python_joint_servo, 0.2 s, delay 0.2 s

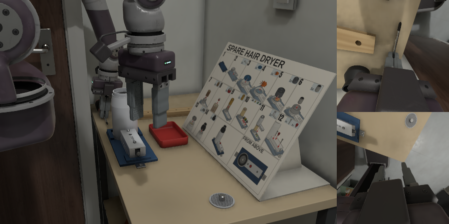R joints 8 0 25 136 1 19 -25, 284 -220 201, 1 0 -100, 27 -96 0, 48. L joints 13 49 30 81 -10 29 -110, 420 292 16, -17 5 -98, -94 28 17, 5. Torso joints 737. Base. Camera -19 -718 429, 54 77 -35, 82 -57 0
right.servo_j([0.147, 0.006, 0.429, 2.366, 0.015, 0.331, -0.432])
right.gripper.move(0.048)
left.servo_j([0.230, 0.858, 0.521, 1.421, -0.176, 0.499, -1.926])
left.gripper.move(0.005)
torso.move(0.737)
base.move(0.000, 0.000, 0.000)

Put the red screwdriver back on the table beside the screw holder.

left.servo_j([0.230, 0.860, 0.519, 1.418, -0.174, 0.502, -1.928])
left.gripper.move(0.020)
base.move(0.000, 0.000, 0.001)
